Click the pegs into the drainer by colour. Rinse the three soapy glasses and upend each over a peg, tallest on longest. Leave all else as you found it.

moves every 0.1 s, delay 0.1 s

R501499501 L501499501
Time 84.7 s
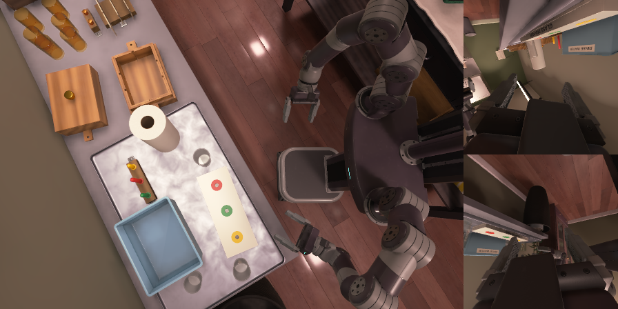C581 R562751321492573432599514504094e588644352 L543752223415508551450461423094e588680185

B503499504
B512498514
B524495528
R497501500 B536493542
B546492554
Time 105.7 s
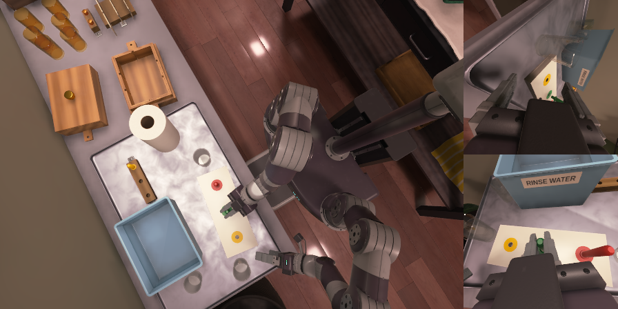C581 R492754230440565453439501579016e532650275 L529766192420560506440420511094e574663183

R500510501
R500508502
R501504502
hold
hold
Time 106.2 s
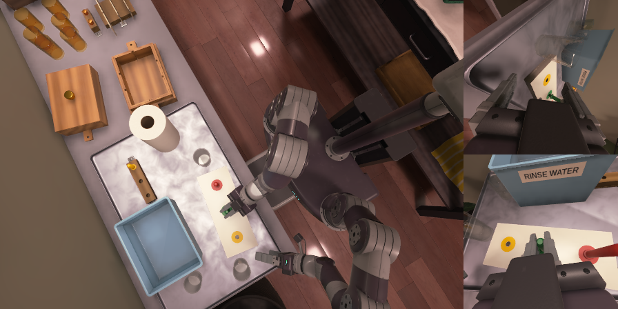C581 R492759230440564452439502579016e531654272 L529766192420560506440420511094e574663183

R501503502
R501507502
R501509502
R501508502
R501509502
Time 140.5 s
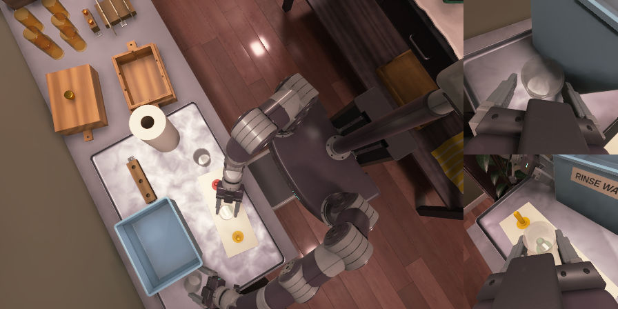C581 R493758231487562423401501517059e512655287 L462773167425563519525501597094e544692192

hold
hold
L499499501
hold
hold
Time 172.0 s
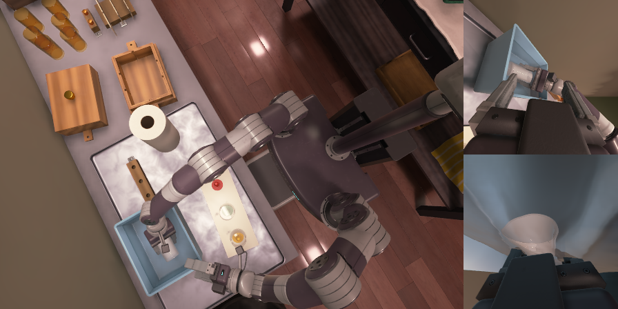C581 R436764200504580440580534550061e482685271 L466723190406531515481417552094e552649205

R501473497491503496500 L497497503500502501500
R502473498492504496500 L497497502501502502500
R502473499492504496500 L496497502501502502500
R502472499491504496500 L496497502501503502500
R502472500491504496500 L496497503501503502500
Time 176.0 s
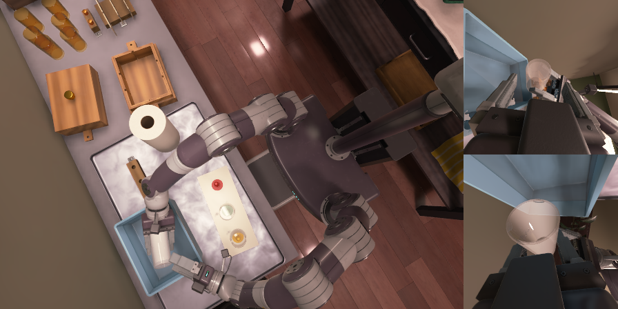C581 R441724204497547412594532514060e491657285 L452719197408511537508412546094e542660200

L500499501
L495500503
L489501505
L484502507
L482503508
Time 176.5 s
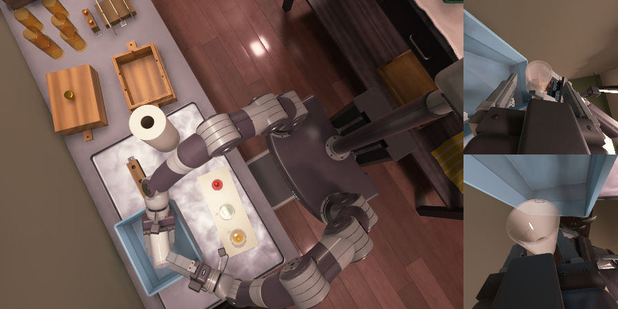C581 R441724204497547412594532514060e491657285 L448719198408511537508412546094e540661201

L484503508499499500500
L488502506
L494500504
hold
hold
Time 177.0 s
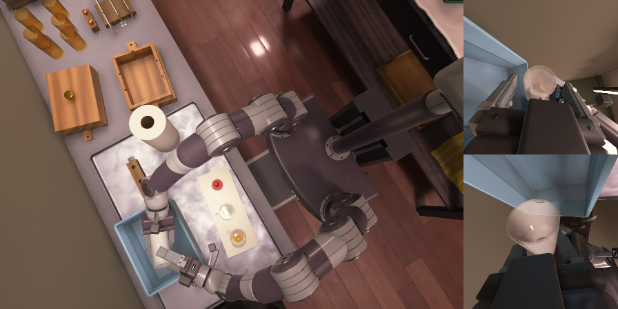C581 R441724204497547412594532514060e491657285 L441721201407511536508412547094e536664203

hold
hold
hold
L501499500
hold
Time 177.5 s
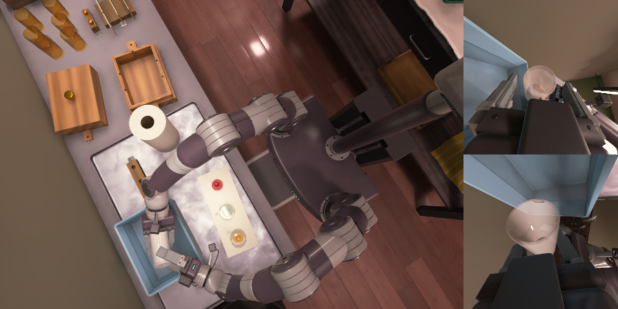C581 R441724204497547412594532514060e491657285 L441721201407511536508412547094e536664203

L502499500
hold
hold
hold
L501499501500500500460
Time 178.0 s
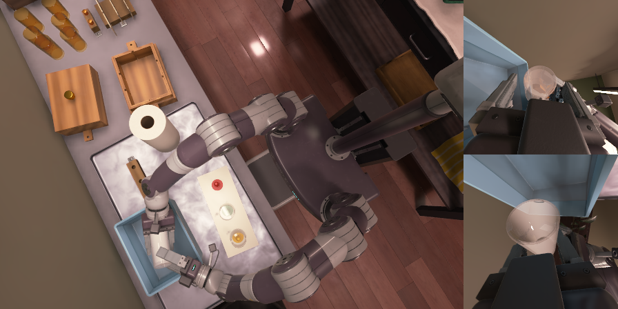C581 R441724204497547412594532514060e491657285 L441721200407511536508412547094e536664203

L501499501500500500460
L501499501500500500460
L501497502500500500460
L502498501500500500490
L501498501500500500490
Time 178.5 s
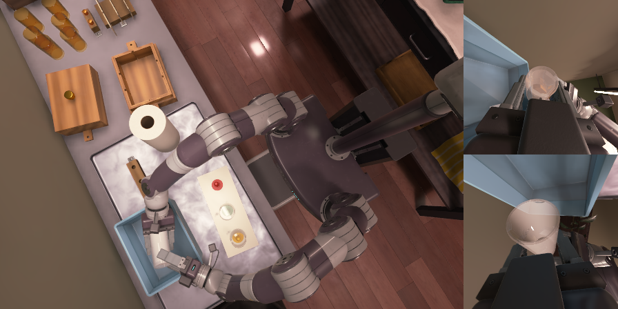C581 R441724204498547412594532515060e491657285 L441721200407512536507412547058e536664203

L501498501500501500490
hold
hold
hold
hold
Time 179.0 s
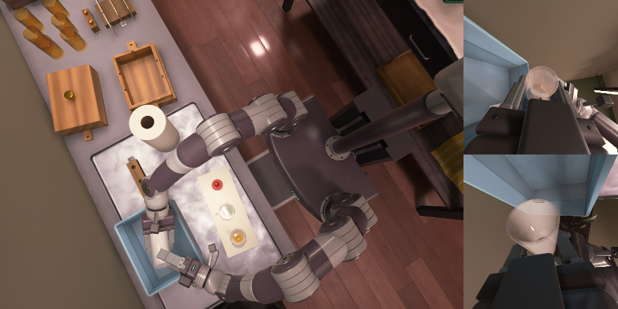C581 R441724204498547412594532514060e491657285 L441721200408512536507412547058e536664203

R502500500500500501534
hold
hold
hold
R502496505 L503498501
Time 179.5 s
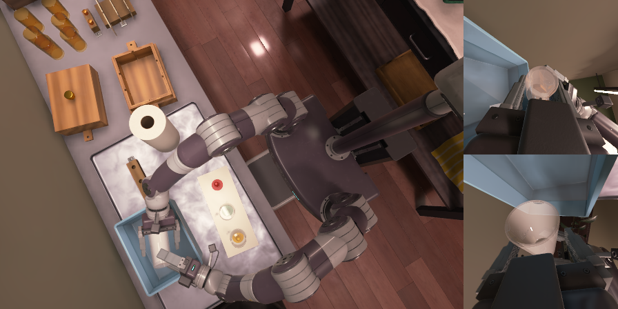C581 R441724204497547412594532514094e491657285 L441721200408512537507412547058e536664203

R505492512500501500500 L504498502499500500500
R509486522501502500500 L507495505495501500500
R513482533502503501500 L510492510490501499500
R514482539504503502500 L513489514486502498500
R514484540505503503500 L514487517484502498500
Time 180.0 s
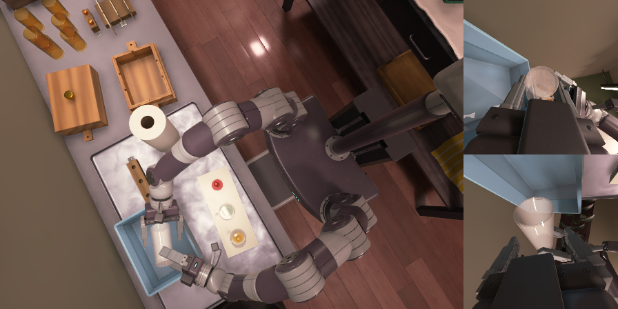C581 R444718214493548413594533511094e496650290 L444719203408517536507417556058e538660204

R512488538506503503500 L515488519482503498500
R510490536506503503500 L517490521482503498500
R507492534506503503500 L520492522482504499500
R504493532506503503500 L523493525482505499500
R502494530505502502500 L526497528482505499500
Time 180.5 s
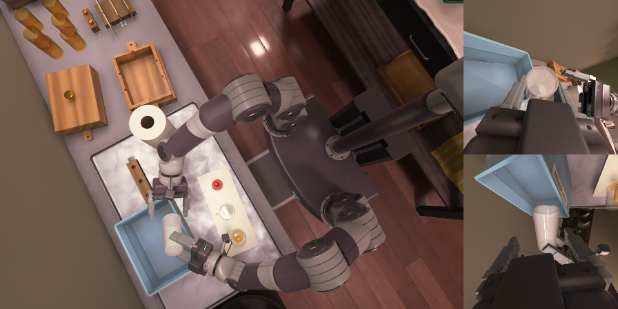C581 R449713233485556418592538509094e507639301 L453714213411531533508439579058e547648213

R500496528504502502500 L528501531482506499500
R498498525503502503500 L528505534483507498500
R498499520503502503500 L528508536483508498500
R498501516503501502500 L527510538483509498500
R498502513503501502500 L527508540484509498500
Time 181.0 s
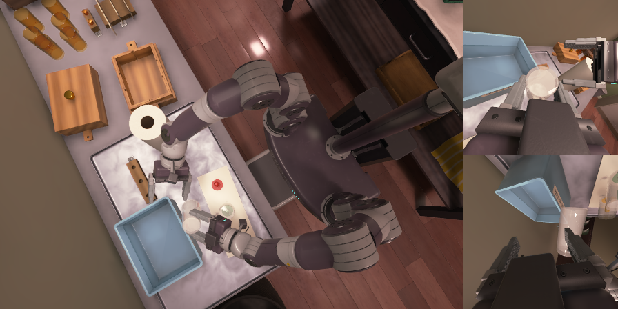C581 R448712246480560422591541508094e512636307 L467717230415544530516467593058e558640224

R500502511503501502500 L526507542484510497500
R503502508 L524507543484510496500
R505502507502500501500 L522507541485511496500
R504501506 L521509539486511496500
R504501504501500501500 L518509531489509496500
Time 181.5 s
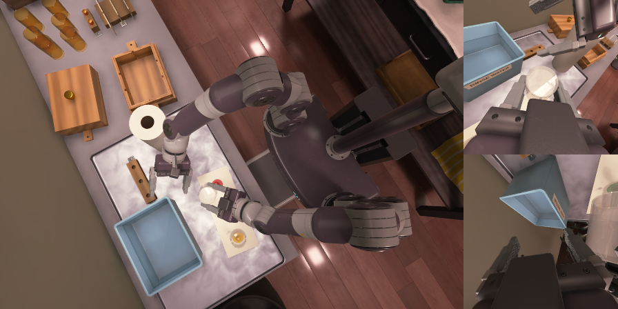C581 R448714251478562425590543509094e513635308 L478721251424557530532493595058e567636234

R503500502 L513507522492507496500
R503500501 L508504512
L504502505498502499500
hold
R501498500
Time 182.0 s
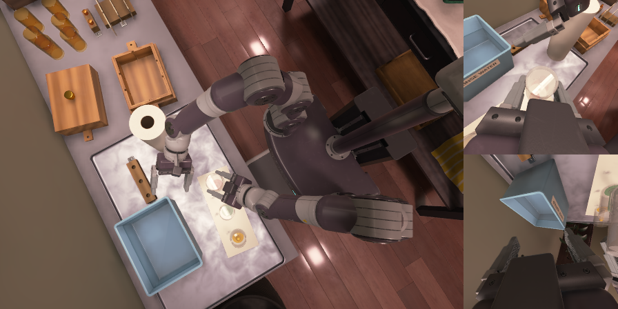C581 R449714252477562425590544509094e514635309 L483724260429564530540501592058e569636237

hold
hold
hold
hold
R502499499
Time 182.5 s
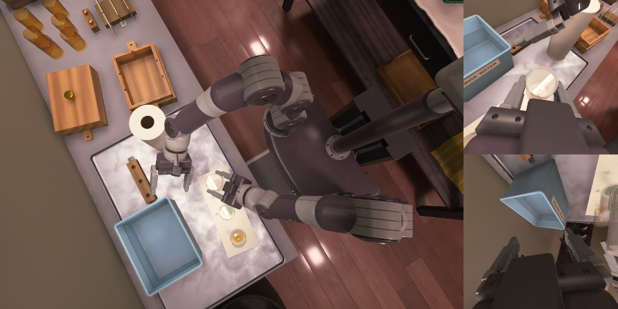C581 R449714252477562425590544509094e514635309 L483724259429564530540501592058e569636237

R503499499
hold
hold
R501499500
L501500500
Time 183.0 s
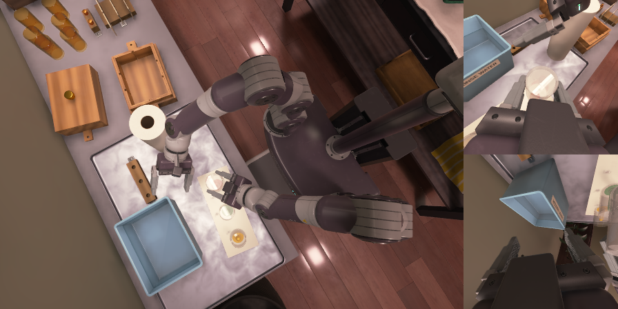C581 R449714251477562425590544509094e514635309 L483724259429564530539501592058e569636237

L501506500
L501513500501501501500
L501522500501502501500
L502529500501503500500
L503533500500503500500
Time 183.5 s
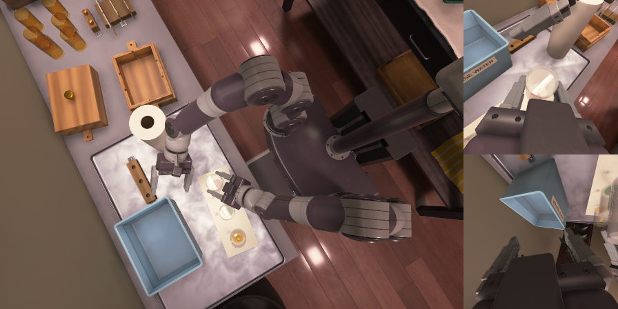C581 R449714251477562425590544509094e514635309 L482732260430564532541500591058e565638237

L502532500500503500500
L502532500
L503531500500502500500
L503525499
L502517499
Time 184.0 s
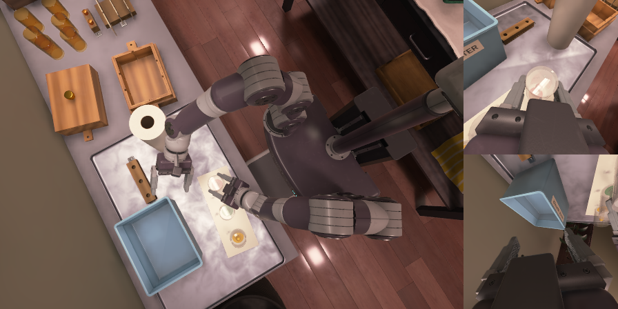C581 R449714251477562425590544509094e514635309 L483749260431564535546500589058e553649238

L502508500
L502502501
hold
L502500500
L501500500500500500525
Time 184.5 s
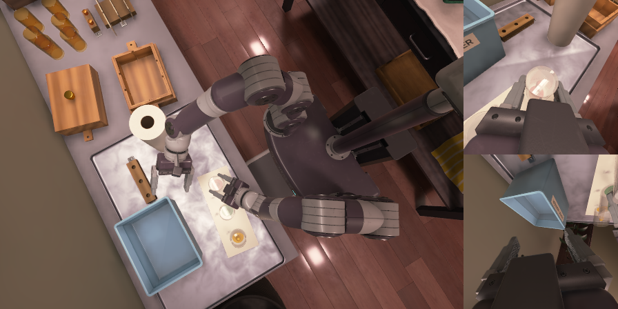C581 R449714251477562425590544509094e514635309 L483752260431563535546501589058e549652238

hold
hold
hold
L503498499
L507493497
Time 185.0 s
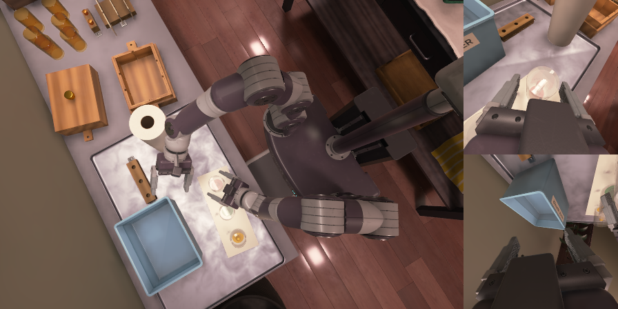C581 R449714251477562425590544509094e514635309 L482752260431564535546501589083e549652238

L512486495
L518478493
L524472490500499499500
L527470488
Re500501500 L527472488500499500500e532476495
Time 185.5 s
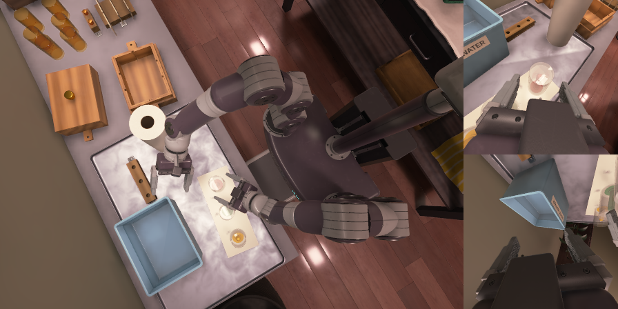C581 R449714251477562425590544509094e514635309 L489744257431564534545501589083e559645236

Re500502500 L521478491500499500500e523480497
Re501502500 L515484494500499500500e515485498
Re500496499 L508492497
L503497499
hold
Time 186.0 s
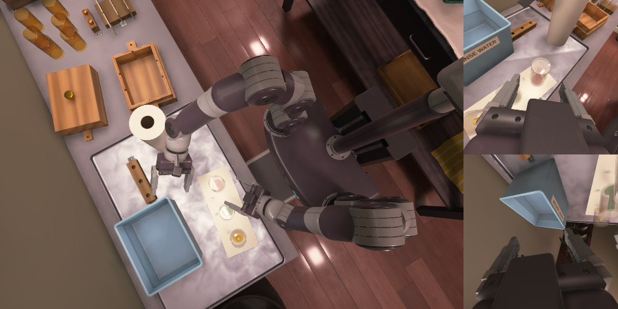C581 R449714251477562425590544509094e514635309 L499734252431564533544501590083e570636234

hold
hold
hold
hold
hold
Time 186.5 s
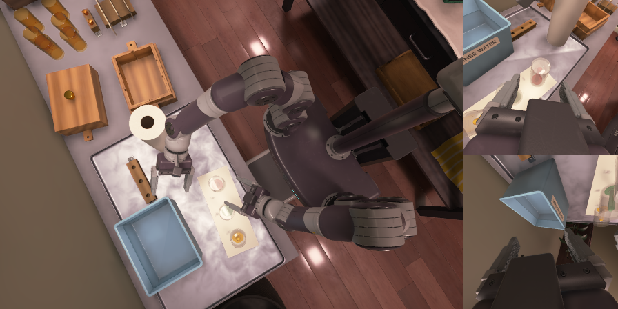C581 R449714251477562425590544509094e514635309 L499734252431564533544501590083e570636234

hold
hold
hold
hold
hold
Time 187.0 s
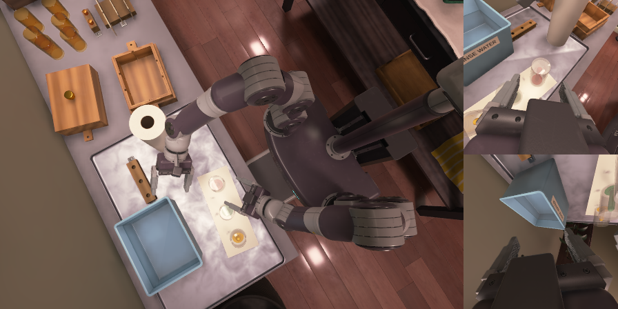C581 R449714251477562425590544509094e514635309 L499734252431564533544501590083e570636234

hold
hold
hold
hold
hold
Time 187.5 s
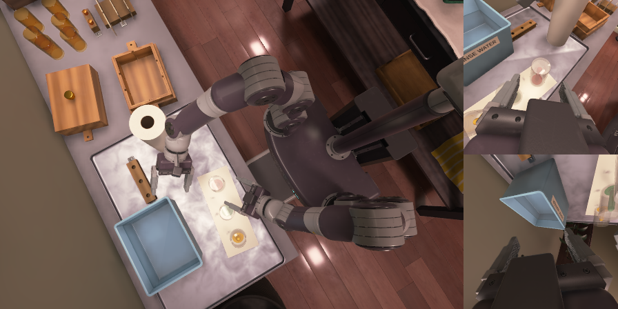C581 R449714251477562425590544509094e514635309 L499734252431564533544501590083e570636234

done
